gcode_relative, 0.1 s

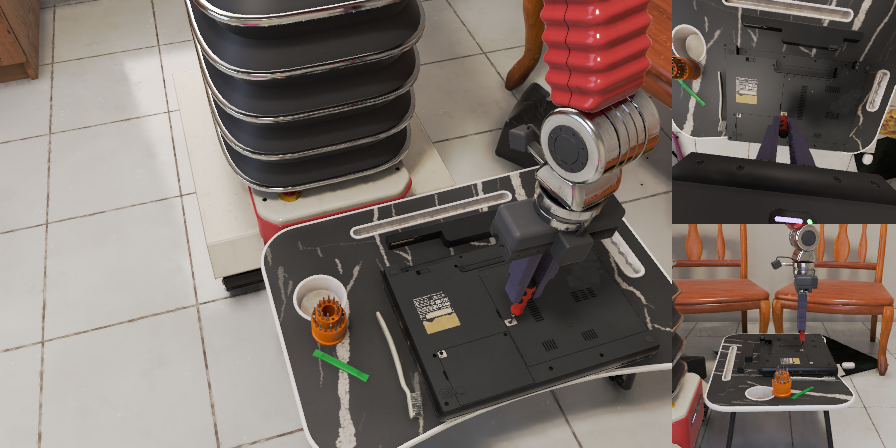R 620 149 377, 0 0 -100, 3 100 0, 16. Camera 922 -190 1023, -58 17 -79, 29 96 -1

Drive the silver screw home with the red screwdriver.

G91 G1 X-0.1 Y0.9 Z0.0 A0.0 B-0.1 C-10.2 S6.7
